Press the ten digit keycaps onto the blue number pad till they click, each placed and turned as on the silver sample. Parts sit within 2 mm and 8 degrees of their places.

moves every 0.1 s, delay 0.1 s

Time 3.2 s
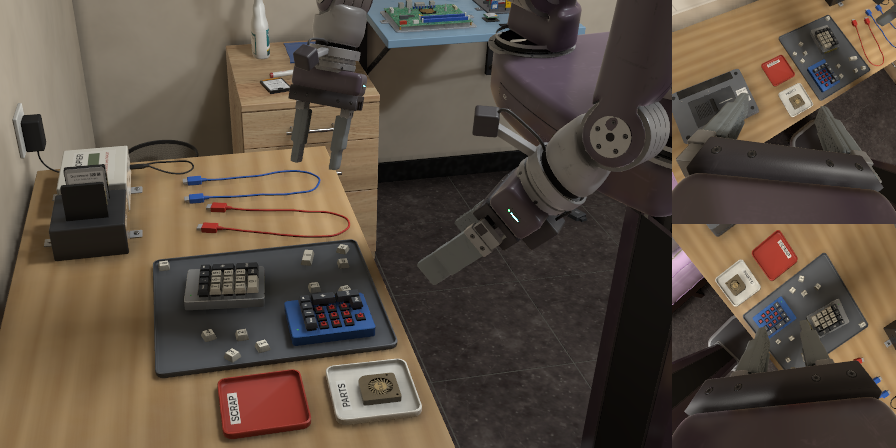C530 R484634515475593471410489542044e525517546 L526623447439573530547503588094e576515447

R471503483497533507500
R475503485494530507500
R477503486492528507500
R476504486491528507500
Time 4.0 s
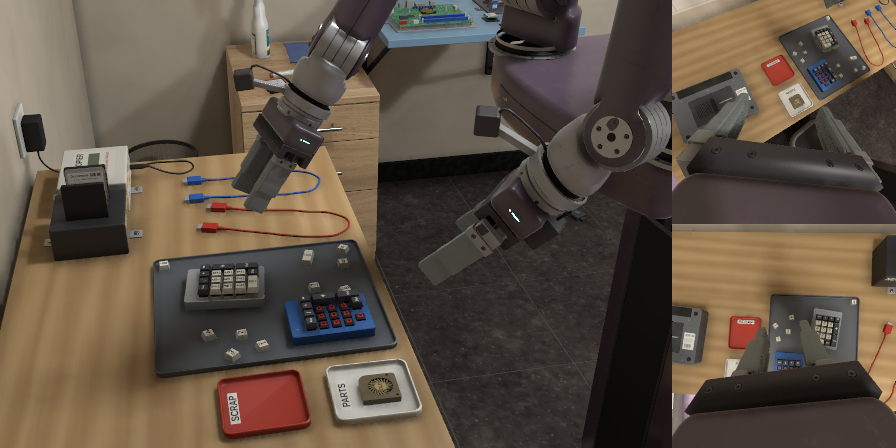C530 R463640501444581484469498595044e537545542 L526623447439573530547503588094e576515447

R489503494495508503500e495511494
R494501497498503502500e497507497
R498500500
hold
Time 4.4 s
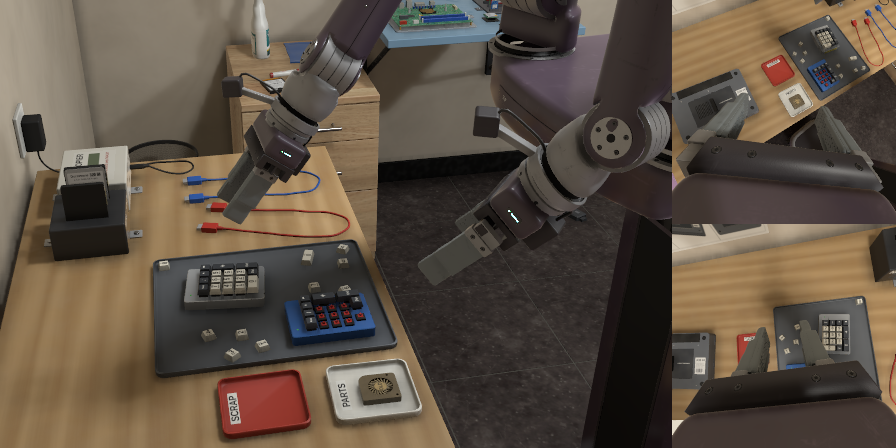C530 R460641500442580484474500596044e536549541 L526623447439573530547502588094e576515446

hold
hold
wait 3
R501498502
hold
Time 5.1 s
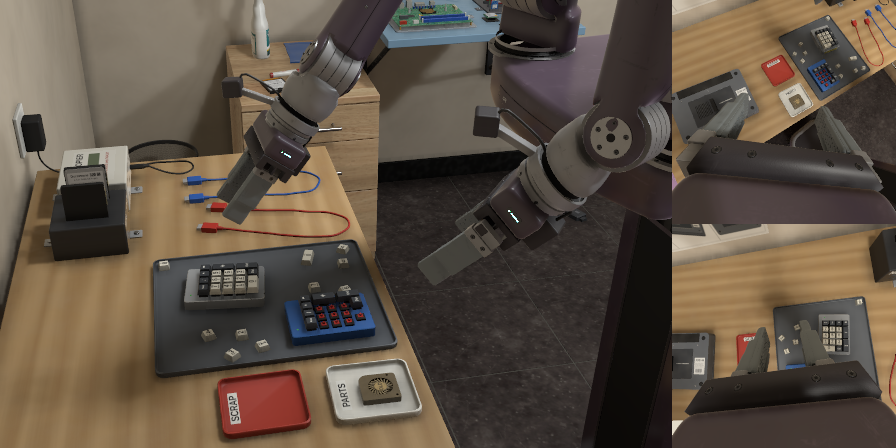C530 R460641500442580484473500596044e536549541 L526623447439573530547503588094e575515446

R501499501
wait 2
R501502501 L501502501
R501507501e500508500 L501508501e500509500
R501514501e500515500 L501514501e501516502
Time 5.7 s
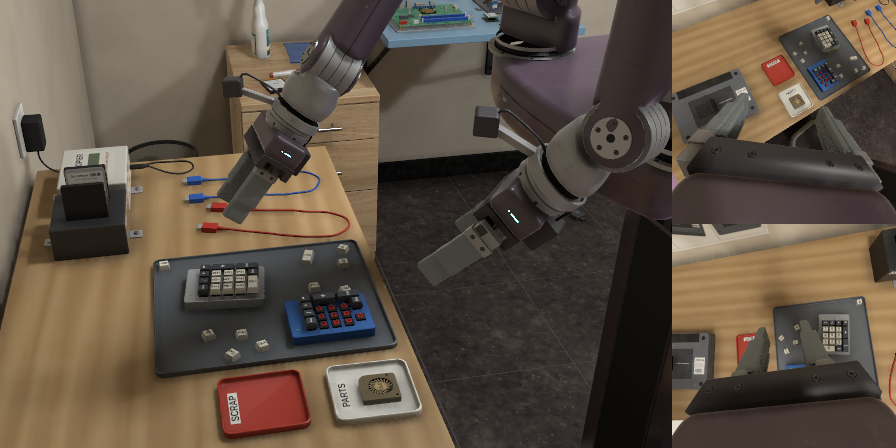C530 R460641500442580484474500596044e536550541 L526624447439573530547503588094e575516446

R501520501e500521500 L501519501e502521503
R501524501e500525500 L501524501e501525501
R501528501e500529500 L501528501e498528498
R501530501e500530500 L501529501e497529496
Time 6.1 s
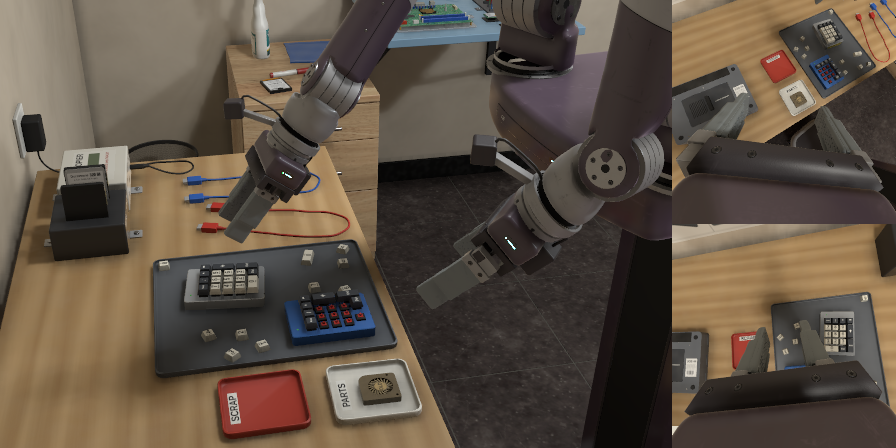C530 R460651500442580484473500596044e536561541 L526634447439573530547503588094e575527446

R501526501e500527500 L501526501e499526498
R501523501e500524500 L501524501e500524500
R501521501e500522500 L501521501e500522501
R501521501e500522500 L501520501e500522501
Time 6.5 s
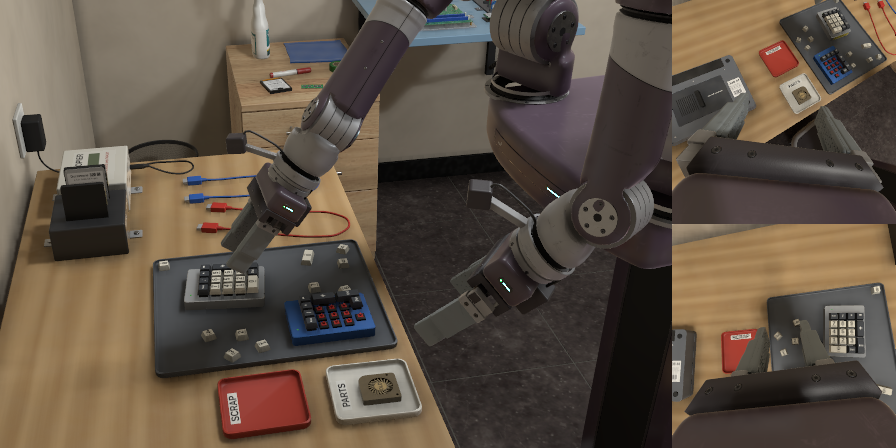C530 R460664500442580484473500596044e535572541 L526646447439573530547502588094e575538445

R500521501e500523500 L501521501e500522500
R500521501e500522500 L501521501e500522501
R501520501e500521500 L500520501e500521501
R501520501e500521500 L501520501e500521500
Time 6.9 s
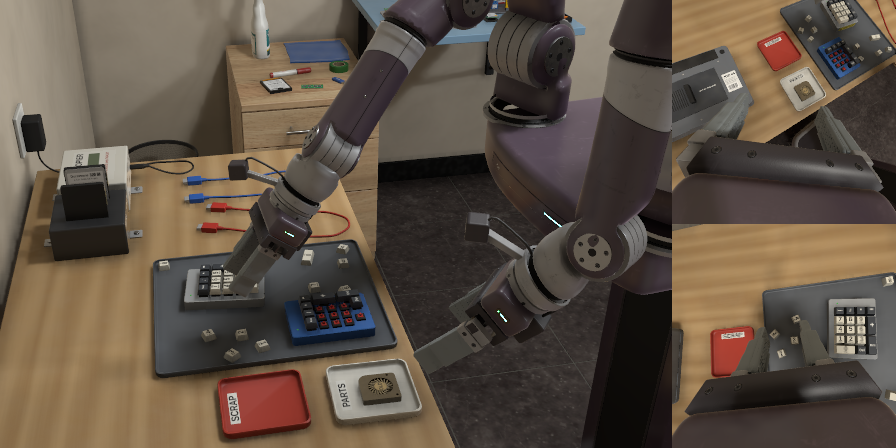C530 R460673500442580484473500596044e535581541 L526656447439573530547503588094e575547446

R501519501e500521500 L501520501e500521500
R501519501e500520500 L501519501e501521501
R501516501e500517500 L500516501e502518503
R501511501e500513500 L501511501e503513503
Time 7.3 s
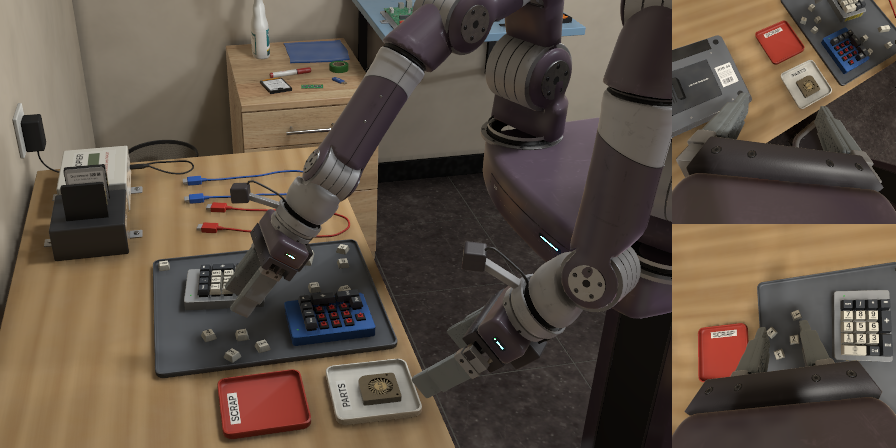C530 R460681500442580484473500596044e536589541 L526663447439573530547502588094e575555446

Re500506500 Le503506503
R500500500
hold
hold
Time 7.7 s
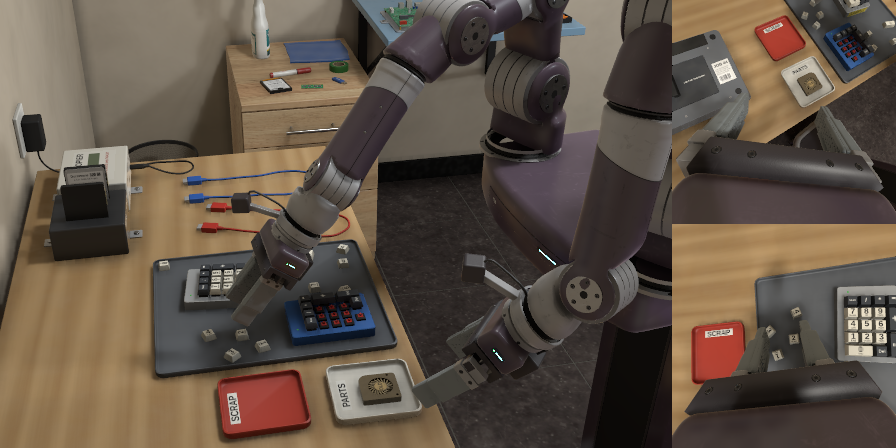C530 R460683500442580484473500596044e536591541 L526665447439573530547503588094e576557447

R501500501
hold
R500502503
R499506504500501500478
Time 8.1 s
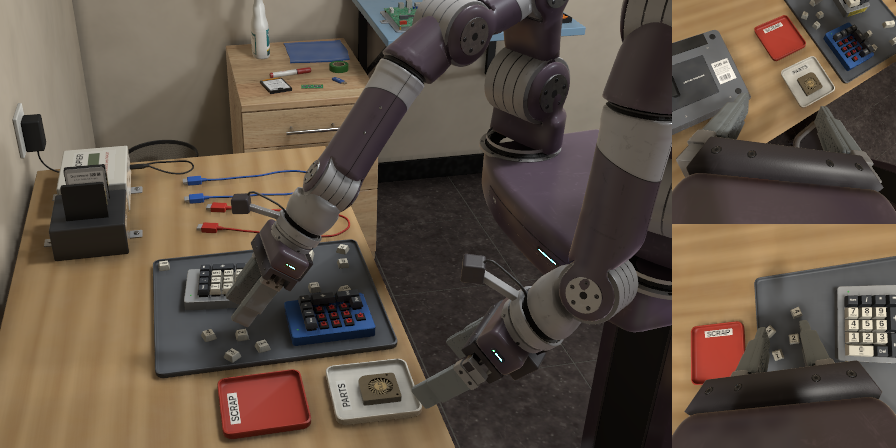C530 R460684500442580484474500596044e536591541 L526665447439573530547503588094e576557447

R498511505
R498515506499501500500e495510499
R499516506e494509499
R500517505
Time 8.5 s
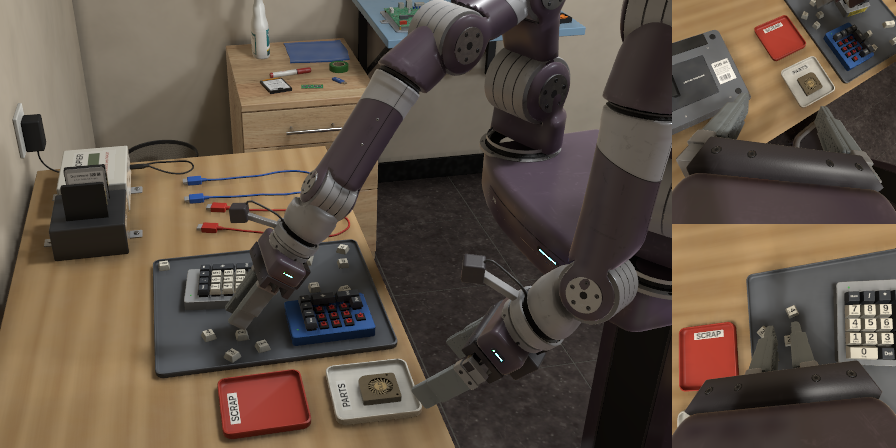C530 R459690502442580485475500597022e533595541 L526665447439573530547503588094e576557447

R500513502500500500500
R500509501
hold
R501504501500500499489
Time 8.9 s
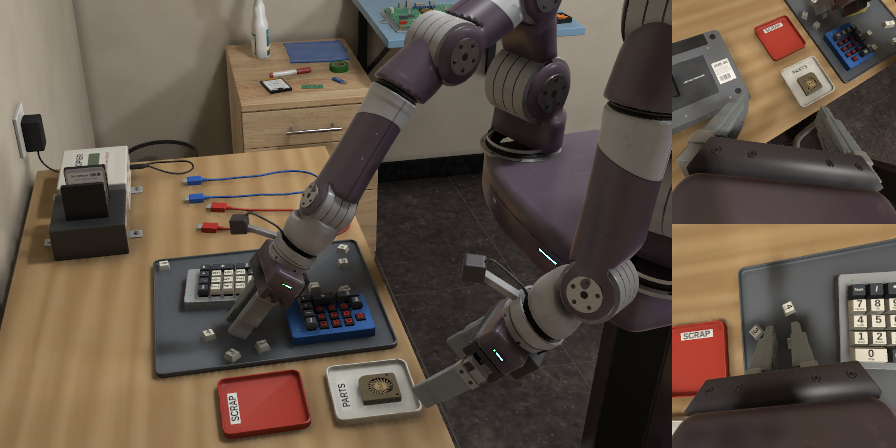C530 R459693502441580485475500597022e533598540 L527665447439573530547503588094e576557447

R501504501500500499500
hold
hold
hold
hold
